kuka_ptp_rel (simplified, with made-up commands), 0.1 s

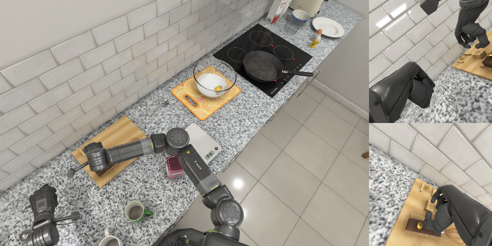R joints 95 42 -87 81 55 -85 76, 624 -297 78, -1 0 -100, 81 -58 -1, 15, tips 18 26 106, 18 67 108, 6 43 69, -10 40 61, -22 40 55. L joints 86 5 -77 52 80 -27 -4, 700 -114 101, 34 -37 -87, -59 63 -50, 0, tips 21 -44 80, 17 -47 124, 6 -44 75, -10 -40 66, -22 -38 60. Torso joints 271. Base. Camera 211 -42 1046, 8 -52 -85, -95 -30 10

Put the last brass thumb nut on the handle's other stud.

R: PTP_REL {A1 0.22, A2 -0.33, A3 -0.19, A4 -3.48, A5 1.77, A6 3.54, A7 -5.74}
R: GRIP(14.8)
R: SET_index({index_x -0.9, index_y 0.7, index_z 0.0})
L: PTP_REL {A1 0.03, A2 0.06, A3 -0.01, A4 0.10, A5 -0.05, A6 -0.01, A7 0.09}
